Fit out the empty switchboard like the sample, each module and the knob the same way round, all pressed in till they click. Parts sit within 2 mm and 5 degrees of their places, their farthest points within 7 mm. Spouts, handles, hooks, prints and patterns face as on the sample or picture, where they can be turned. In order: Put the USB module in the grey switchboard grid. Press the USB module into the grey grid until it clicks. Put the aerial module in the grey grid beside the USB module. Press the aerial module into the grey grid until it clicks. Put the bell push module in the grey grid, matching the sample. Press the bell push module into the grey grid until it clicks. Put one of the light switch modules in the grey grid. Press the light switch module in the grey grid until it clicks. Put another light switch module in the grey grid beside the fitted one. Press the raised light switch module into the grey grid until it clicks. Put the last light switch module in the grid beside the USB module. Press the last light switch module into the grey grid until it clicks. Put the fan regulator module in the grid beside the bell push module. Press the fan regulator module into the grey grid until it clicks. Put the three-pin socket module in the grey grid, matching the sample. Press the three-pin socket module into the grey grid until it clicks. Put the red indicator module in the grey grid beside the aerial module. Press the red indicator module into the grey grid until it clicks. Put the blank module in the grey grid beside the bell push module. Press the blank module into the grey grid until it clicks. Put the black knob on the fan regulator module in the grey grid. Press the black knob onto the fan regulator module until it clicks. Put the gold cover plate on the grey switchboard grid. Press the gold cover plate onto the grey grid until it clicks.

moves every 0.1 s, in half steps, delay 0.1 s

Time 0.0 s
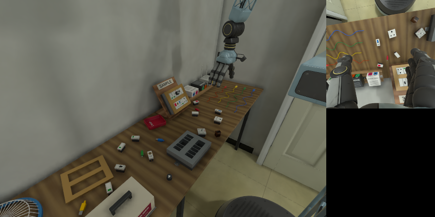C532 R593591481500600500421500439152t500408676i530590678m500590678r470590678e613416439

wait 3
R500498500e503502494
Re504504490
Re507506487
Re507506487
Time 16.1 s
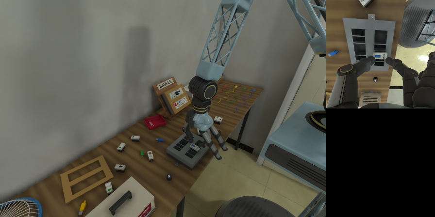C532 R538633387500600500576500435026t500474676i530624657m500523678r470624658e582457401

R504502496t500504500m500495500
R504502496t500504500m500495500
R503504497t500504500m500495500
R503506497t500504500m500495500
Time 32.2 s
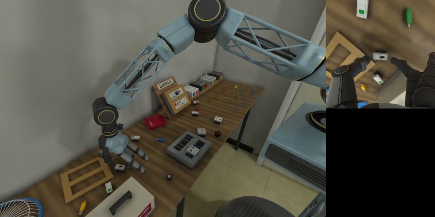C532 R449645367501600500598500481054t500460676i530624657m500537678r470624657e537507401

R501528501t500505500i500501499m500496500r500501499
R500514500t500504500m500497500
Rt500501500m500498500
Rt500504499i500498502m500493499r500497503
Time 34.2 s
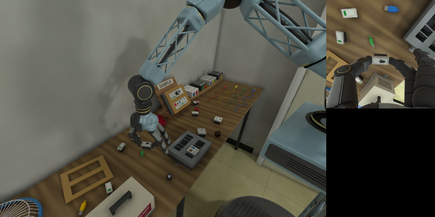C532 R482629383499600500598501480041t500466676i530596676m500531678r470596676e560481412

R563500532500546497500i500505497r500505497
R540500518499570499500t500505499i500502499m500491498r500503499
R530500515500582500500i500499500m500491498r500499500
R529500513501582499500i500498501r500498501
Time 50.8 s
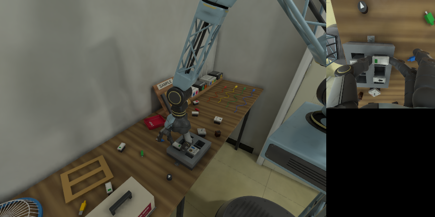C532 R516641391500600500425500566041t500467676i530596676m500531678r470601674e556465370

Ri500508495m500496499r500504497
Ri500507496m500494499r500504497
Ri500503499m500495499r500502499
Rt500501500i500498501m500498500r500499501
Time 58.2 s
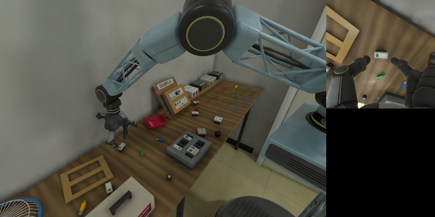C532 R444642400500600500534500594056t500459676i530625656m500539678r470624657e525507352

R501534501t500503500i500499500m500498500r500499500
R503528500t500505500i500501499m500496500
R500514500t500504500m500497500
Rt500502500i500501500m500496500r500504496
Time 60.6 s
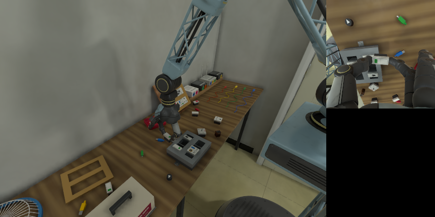C532 R507629396499600501433499574041t500467675i530608670m500530678r470595676e559461365

R559526498
R541528497500500497500
R521524498
R507514501
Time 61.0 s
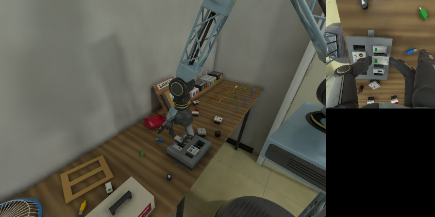C532 R519634395500600500425500566041t500467675i530608670m500530678r470595676e562460370

hold
hold
hold
R500508500500498500500
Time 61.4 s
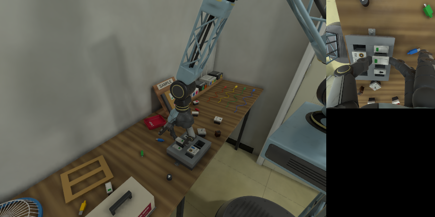C532 R520636395500600500425500566041t500467675i530608670m500530678r470595676e561461370

R501516501
R500518503
R499516501
R500512500
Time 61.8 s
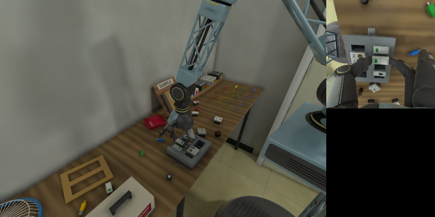C532 R520639396500600500424500565041t500467675i530608670m500530678r470595676e559463371

R501510499
R501506499
R500504500
hold
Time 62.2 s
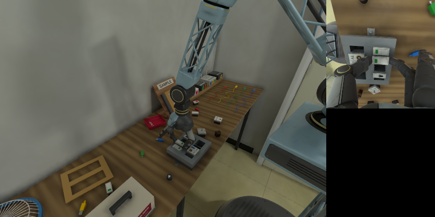C532 R520641396500600500424500565041t500467675i530608670m500531678r470595676e558464372

hold
Rt500505499m500491498
Rt500502500m500497500
Rt500499500m500501500
hold
Rt500499500
Rt500499500m500501500
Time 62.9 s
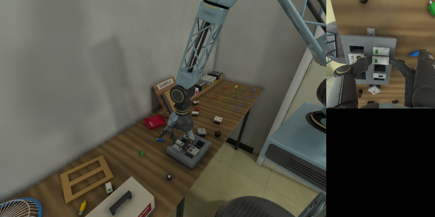C532 R520641396500600500424500565044t500465676i530608670m500532678r470595676e558464372

Rt500497500m500503500
Rt500497500m500503500
Rt500498500
Ri500506496r500511494
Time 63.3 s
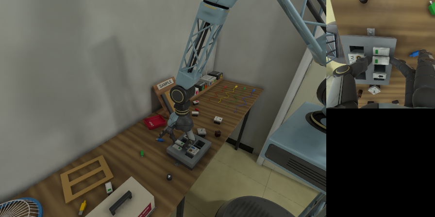C532 R520641396500600500424500565048t500463676i530608670m500534678r470595676e557464372

R500496500t500499500i500508494m500501500r500517491
R500486500i500508494r500517490
R501476501t500501500i500513489m500499500r500521485
R503474500t500504500m500495500
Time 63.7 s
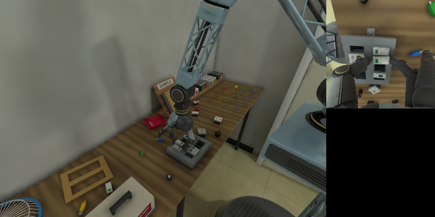C532 R520640396500600500424500565050t500462676i530614666m500536678r470610668e558464372

R500476500i500507494
R500482500t500504500m500496500
R500486500t500504500m500496500
R500490500t500504500m500496500
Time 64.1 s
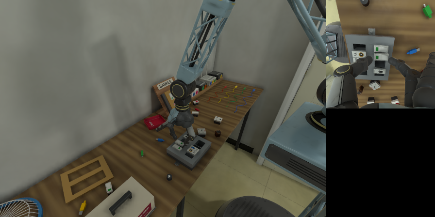C532 R520635396500600500424500565042t500466676i530625657m500531678r470625657e562460370

R499492501t500504500m500496500
R497494503t500504500m500496500
R497496503t500504500m500496500
R497496503t500504500m500496500
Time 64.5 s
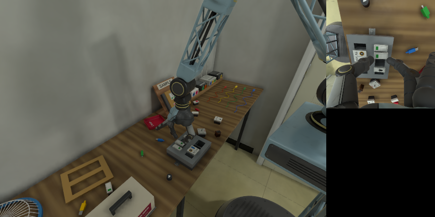C532 R520633396500600500424500565033t500470676i530625657m500526678r470625657e563459370

Rt500504500m500496500
R496500502t500504500m500496500
R496502502t500504500m500496500
R497504503t500504500m500496500
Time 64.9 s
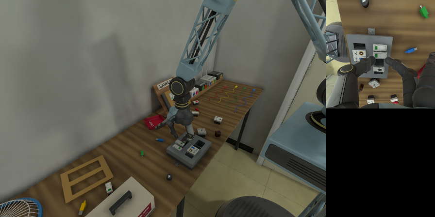C532 R519633396500600500424500565024t500475675i530625657m500522678r470625657e563459370

R499506501t500504500m500496500
R499506501t500504500m500496500
R499508501t500504500m500496500
R499508501t500504500m500496500
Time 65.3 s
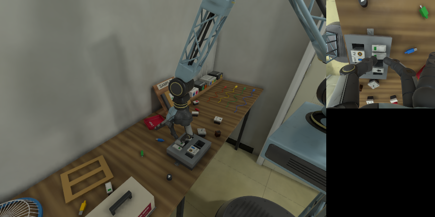C532 R519634397500600500424500565014t500479675i530625657m500517678r470625657e562460370

R500512500t500504500m500496500
R500516500t500504500m500496500
R501522501t500504500m500496500
R500524500t500504500m500496500
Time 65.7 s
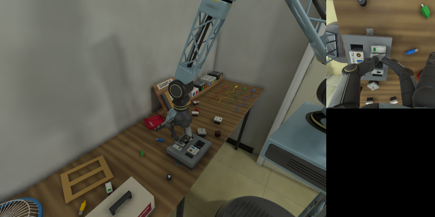C532 R518636397500600500424500565005t500484675i530625657m500512678r470625657e560462371

R500526500t500504500m500496500
R500526500t500503501
R501526501t500503501
R500528500
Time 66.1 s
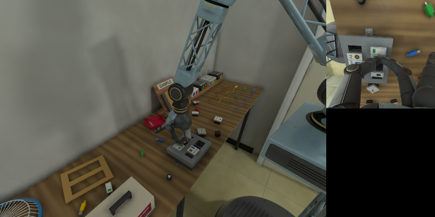C532 R518639397500600500424500565000t500488675i530625657m500508677r470625657e558464373

R500530500t500503501
R499532501t500501500i500499501m500495499r500498501
Rt500504498i500495504m500490496r500493506
Rt500507497i500492507m500486494r500493506
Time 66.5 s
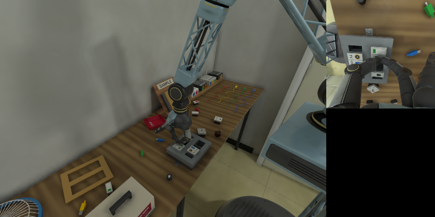C532 R519639397500600500424501565000t500489675i530624657m500509677r470623658e558464373

Ri500493506r500492506
R499528501i500494505r500494505
R499518501t500503499i500498501m500493497r500499501
R497506500t500496501i500505496m500503500r500506496
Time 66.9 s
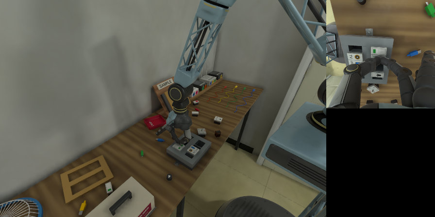C532 R519639397501600499424501565000t500489674i530616665m500507676r470615665e557464373

R490484496501504501500t500491502i500508493m500511501r500509492
R480460487501512501500t500495503i500508493m500507502
R458450469501526501500t500494502m500507502r500503497
R436458454501540501500t500493501i500505496m500507501r500503497
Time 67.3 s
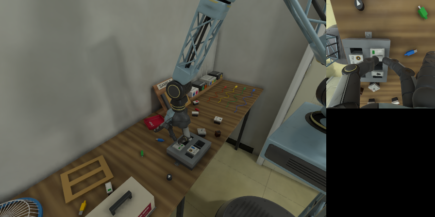C532 R516634395500600500428500570009t500483676i530621660m500515678r470620661e559462370

R419476443500554500500t500491500m500509500r500503497
R411488437500564500500t500490500i500502498m500510500
R409494434500566500500r500503497
R404498433500564500500r500506494e461542407
